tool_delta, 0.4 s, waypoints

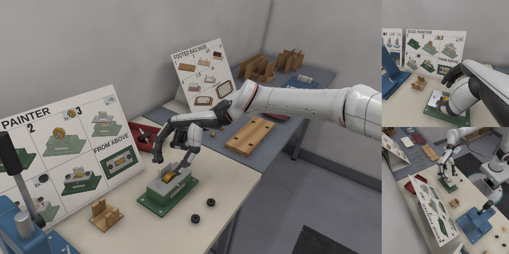R -20 518 609, -35 81 -47, -81 0 59, 54, tips 21 29 177, 33 104 179, 9 104 178, -14 57 89, -31 56 82. Camera 643, 4 54 84, 100 -8 0

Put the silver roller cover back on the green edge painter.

R505443514506469486501t500500500i500500499m500498499r500500504l501499502
